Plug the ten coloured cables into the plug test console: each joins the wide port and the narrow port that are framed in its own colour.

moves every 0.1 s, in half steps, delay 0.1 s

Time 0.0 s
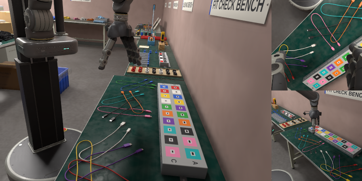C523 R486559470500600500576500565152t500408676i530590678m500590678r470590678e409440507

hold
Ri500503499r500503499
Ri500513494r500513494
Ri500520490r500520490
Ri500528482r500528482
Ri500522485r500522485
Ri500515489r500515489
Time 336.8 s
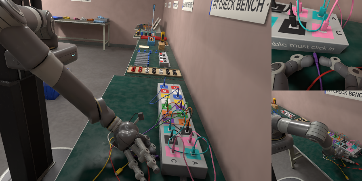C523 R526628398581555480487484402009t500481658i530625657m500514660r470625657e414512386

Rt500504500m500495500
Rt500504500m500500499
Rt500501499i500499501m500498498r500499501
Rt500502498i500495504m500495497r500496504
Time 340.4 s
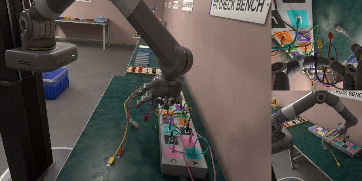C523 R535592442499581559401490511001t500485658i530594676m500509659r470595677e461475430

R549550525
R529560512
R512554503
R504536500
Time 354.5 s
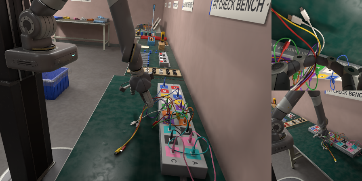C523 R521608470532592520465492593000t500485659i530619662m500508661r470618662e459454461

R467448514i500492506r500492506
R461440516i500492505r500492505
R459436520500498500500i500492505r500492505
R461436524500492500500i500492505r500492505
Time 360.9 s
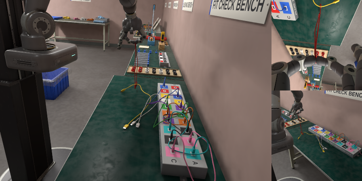C523 R502553566516589544401513511000t500485659i530595676m500507661r470594676e421433498

R494500536e492506532
R497500520e493504520
R500498506
hold
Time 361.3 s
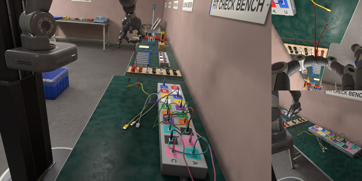C523 R501554572516589543401513511000t500485659i530595676m500507661r470594676e419434505

hold
hold
hold
hold
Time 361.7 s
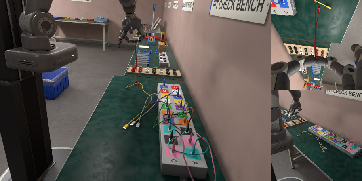C523 R501553572516588544401513511000t500485659i530595676m500507661r470594676e419434505

hold
hold
hold
hold
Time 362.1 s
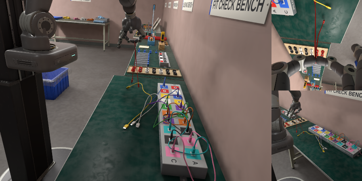C523 R501553572516588544401513511000t500485659i530595676m500507661r470594676e419434505

hold
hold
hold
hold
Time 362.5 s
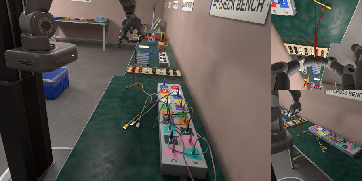C523 R501553572516588544401513511000t500485659i530595676m500507661r470594676e419434505

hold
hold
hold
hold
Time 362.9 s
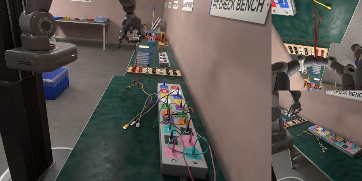C523 R501553572516588544401513511000t500485659i530595676m500507661r470594676e419434505

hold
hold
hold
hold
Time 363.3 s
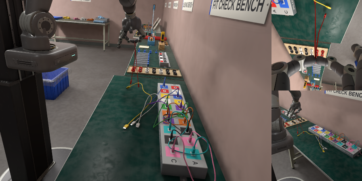C523 R501553572516588544401513511000t500485659i530595676m500507661r470594676e419434505

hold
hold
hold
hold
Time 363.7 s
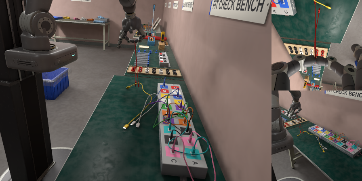C523 R501553572516588544401513511000t500485659i530595676m500507661r470594676e419434505

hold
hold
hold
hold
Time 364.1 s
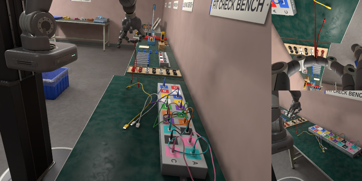C523 R501553572516588544401513511000t500485659i530595676m500507661r470594676e419434505

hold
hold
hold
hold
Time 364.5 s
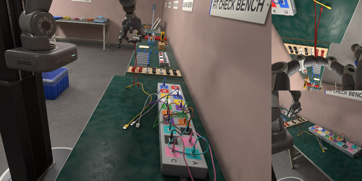C523 R501553572516588544401513511000t500485659i530595676m500507661r470594676e419434505

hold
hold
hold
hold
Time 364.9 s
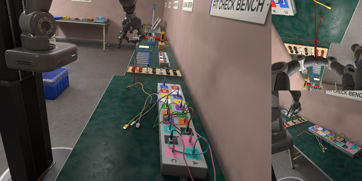C523 R501553572516588544401513511000t500485659i530595676m500507661r470594676e419434505

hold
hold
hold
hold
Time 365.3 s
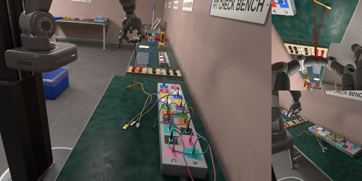C523 R501553572516588544401513511000t500485659i530595676m500507661r470594676e419434505

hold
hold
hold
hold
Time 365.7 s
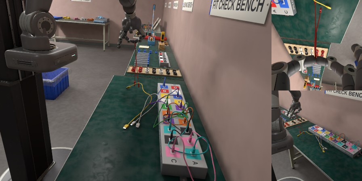C523 R501553572516588544401513511000t500485659i530595676m500507661r470594676e419434505

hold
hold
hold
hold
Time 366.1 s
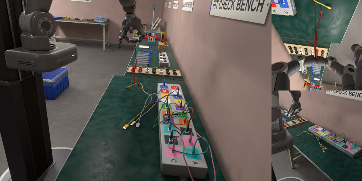C523 R501553572516588544401513511000t500485659i530595676m500507661r470594676e419434505

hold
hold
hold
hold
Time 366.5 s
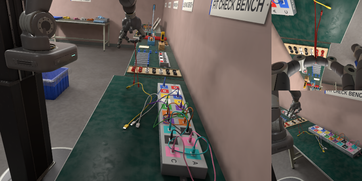C523 R501553572516588544401513511000t500485659i530595676m500507661r470594676e419434505

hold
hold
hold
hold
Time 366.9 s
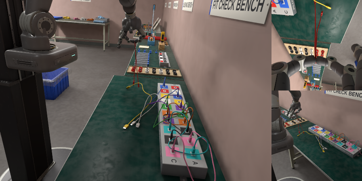C523 R501553572516588544401513511000t500485659i530595676m500507661r470594676e419434505

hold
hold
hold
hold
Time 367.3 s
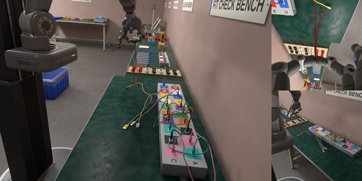C523 R501553572516588544401513511000t500485659i530595676m500507661r470594676e419434505

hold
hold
R510500503
R524500509
R537500512500498500500
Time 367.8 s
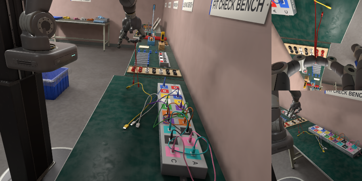C523 R503553573516588544401513511000t500485659i530595676m500507661r470594676e421435506

R545498516
R551498517500496498500
R555498517500494496500
R555500519500494498500
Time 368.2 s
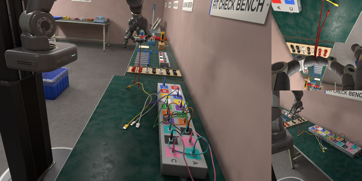C523 R512553576516589544401513509000t500485659i530595676m500507661r470594676e426438511

R553500521498494498500
R553502521498494496500
R551504521500494496500
R547508520500496498500
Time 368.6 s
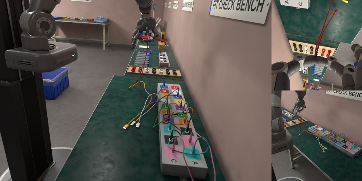C523 R526554581515589543401515503000t500485659i530595676m500508661r470594676e437445518

R541512518500498498500
R531514516
R523512511
R512508503
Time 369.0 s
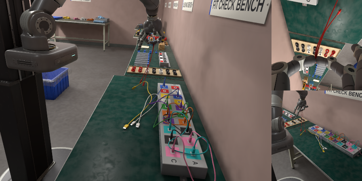C523 R534557585515589543401516501000t500485659i530595676m500508661r470594676e443451522

hold
hold
hold
hold
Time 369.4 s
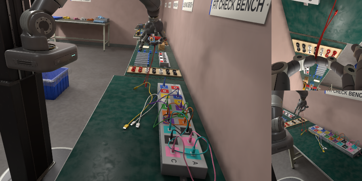C523 R535557585515589543401516501000t500485659i530595676m500508661r470594676e443451522

hold
hold
hold
hold
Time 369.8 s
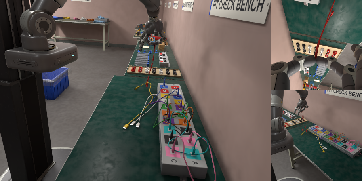C523 R535557585515589543401516501000t500485659i530595676m500508661r470594676e443451522

hold
hold
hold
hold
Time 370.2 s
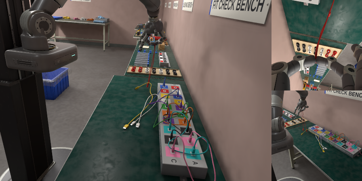C523 R535557585515589543401516501000t500485659i530595676m500507661r470594676e443451522

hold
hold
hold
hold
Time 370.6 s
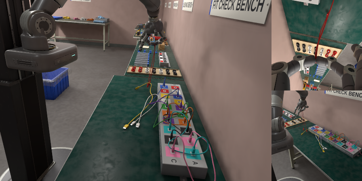C523 R535557585515589543401516501000t500485659i530595676m500507661r470594676e443451522

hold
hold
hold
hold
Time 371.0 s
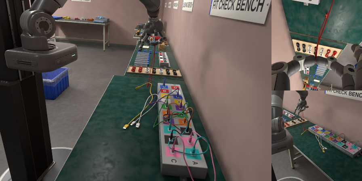C523 R535557585515589543401516501000t500485659i530595676m500507661r470594676e443451522

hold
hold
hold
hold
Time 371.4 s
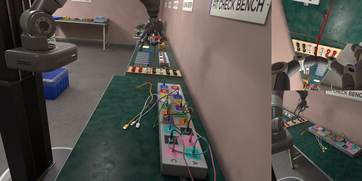C523 R535557585515589543401516501000t500485659i530595676m500507661r470594676e443451522

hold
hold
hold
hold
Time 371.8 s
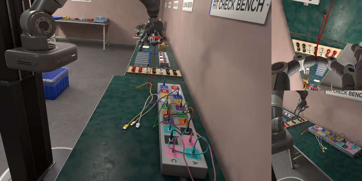C523 R535557585515589543401516501000t500485659i530595676m500507661r470594676e443451522

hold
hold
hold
R484506507
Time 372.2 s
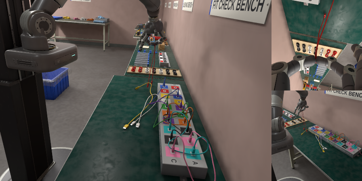C523 R535557585515589543401516501000t500485659i530595676m500507661r470594676e443451522

R467514514
R449520521e471492518
R439526525e465492522
R435532527500500502500e469494520
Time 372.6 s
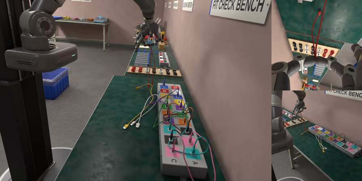C523 R526561589515589543401516501000t500485659i530595676m500507661r470594676e439450524

R435536525500500504500e469498524
R435538525500500506500e475500521
R435544525500502506500e485502517
R439548523502502506500e491504515
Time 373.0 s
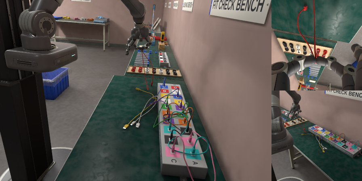C523 R512569595512589544401513502000t500485659i530595676m500507661r470594676e433449528

R441550523502502508500e497508514
R441550521502502508500
R443552521502502508500
R445556519502502508500
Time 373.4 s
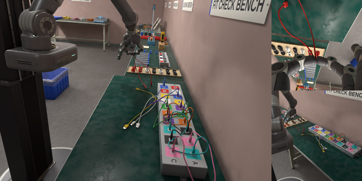C523 R498581600508589545400508504000t500485659i530595676m500507661r470594676e432450531

R447560517502500508500
R451562515502500508500
R455562512500502508500
R454564510500502508500
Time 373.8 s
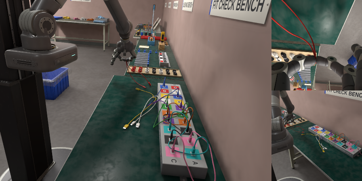C523 R487594604504589546400502505000t500485659i530595676m500507661r470594676e435455535

R457568512502502506500
R464570510502502504500
R470572508502500504500
R476570505
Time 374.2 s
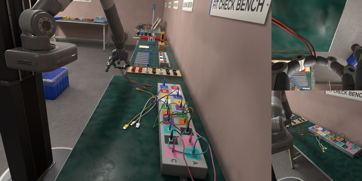C523 R478610606500588547400497506000t500485659i530595676m500507661r470594676e440462540

R480566505500500502500
R484554505
R490540503
R494520500
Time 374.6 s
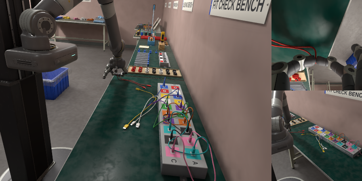C523 R474624608499588547400496506000t500485659i530595676m500508661r470594676e447472544

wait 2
R502500500
hold
Rt500503497i500507496m500496496r500508496
R502500500t500496498i500517491m500506498r500520489
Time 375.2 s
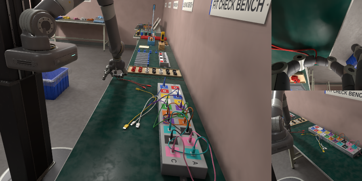C523 R473625608499588547400496506000t500485659i530595676m500508661r470594676e447474545

R504500500t500491499i500528482m500513499r500524486
R506500498t500490500m500514500r500520487
R506494500i500512491m500513501r500514490
R506488498t500497501i500505495m500505501
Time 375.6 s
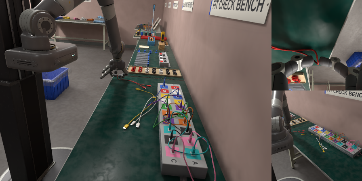C523 R474625607499588547400496506015t500479657i530619662m500518659r470617663e447474545

R506474492m500501500
R509462478e489468481
R519454447494504504500e486458471
R528452418489510511500m500499500e488454465
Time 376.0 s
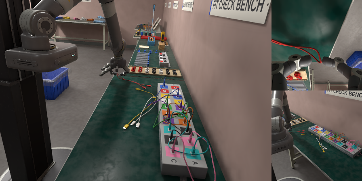C523 R476619604499589546400496507023t500476658i530624657m500523660r470624658e446467540

R531460398485514515500e486460471
R530472386483514515500e487470479
R528482382481514515500
R528486380481516515500
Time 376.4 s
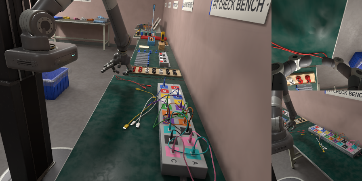C523 R482611584495592538402488516022t500476658i530624657m500522660r470624658e444461535

R526488380481516513500e490494503
R524490379481516513500e481506525
R524492381481516513500e484518535
R524494381479516511500e492528536
